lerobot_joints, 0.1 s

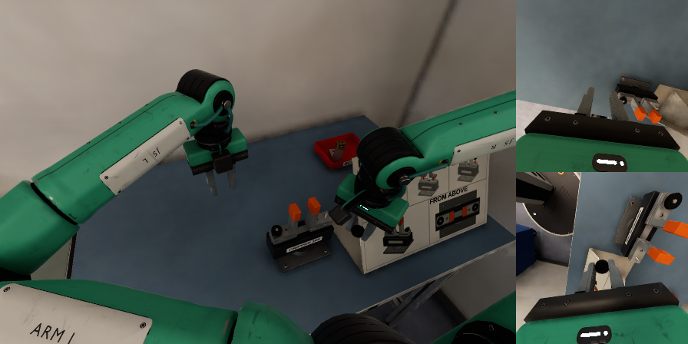R joints 107 -11 -102 100 -79 77 -39, 376 183 178, 6 -5 -100, 55 83 0, 24. L joints 118 90 -108 122 -83 99 -114, 409 474 233, -2 -3 -100, 56 -83 1, 30. Torso joints 673. Base. Camera 40 334 648, 71 12 -70, 15 -99 -2
{"right_j1.pos": 106.5, "right_j2.pos": -10.6, "right_j3.pos": -101.7, "right_j4.pos": 100.1, "right_j5.pos": -79.0, "right_j6.pos": 76.7, "right_j7.pos": -38.6, "right_grip.pos": 22, "left_j1.pos": 118.1, "left_j2.pos": 90.3, "left_j3.pos": -108.0, "left_j4.pos": 121.5, "left_j5.pos": -83.3, "left_j6.pos": 98.7, "left_j7.pos": -114.2, "left_grip.pos": 28, "t1.pos": 673.4, "forward.pos": 0.0, "left.pos": 0.0, "turn_left.pos": 0.0}

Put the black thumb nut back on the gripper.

{"right_j1.pos": 104.2, "right_j2.pos": -13.2, "right_j3.pos": -102.0, "right_j4.pos": 91.0, "right_j5.pos": -79.8, "right_j6.pos": 77.2, "right_j7.pos": -49.5, "right_grip.pos": 0, "left_j1.pos": 117.9, "left_j2.pos": 91.0, "left_j3.pos": -107.7, "left_j4.pos": 121.0, "left_j5.pos": -84.0, "left_j6.pos": 99.4, "left_j7.pos": -115.3, "left_grip.pos": 28, "t1.pos": 673.4, "forward.pos": 0.0, "left.pos": 0.1, "turn_left.pos": 0.0}
